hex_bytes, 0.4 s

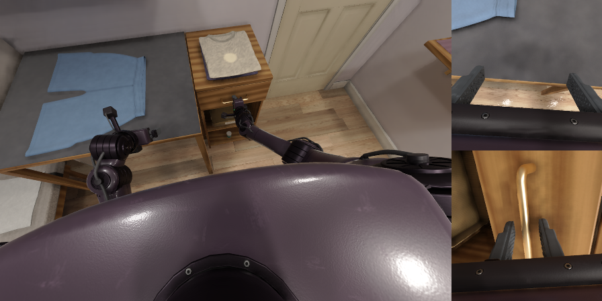R 48 720 611, -19 37 91, -8 -93 36, 31. L -311 520 287, -13 77 63, 98 0 21, 110. Base. Camera 775, 0 92 39, 100 0 0

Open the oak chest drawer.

7FF80482D81B801805FFD800800800800800800000800800800
